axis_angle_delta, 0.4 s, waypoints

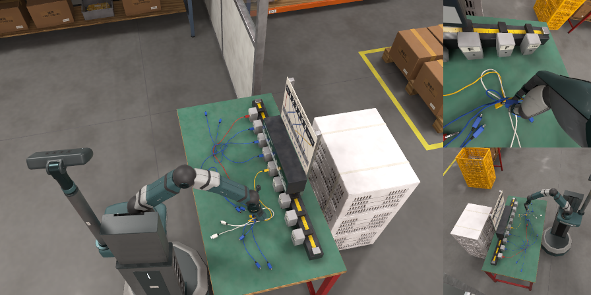R 88 -555 117, 41 29 -86, -55 -67 -49, 0, tips 13 37 124, 16 59 126, 7 46 63. Base. Camera -798 -381 1874, 60 -1 -80, -5 -100 -2

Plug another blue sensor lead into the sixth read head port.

position: -1.2 -2.6 -0.7; rotation: -0.32 -0.23 -0.92 32.1; gripper: 0.0; thumb: 0.6 3.4 -1.6; index: 0.6 -3.5 -1.8; middle: 0.0 0.0 0.0
base: 0.0 0.0 0.0
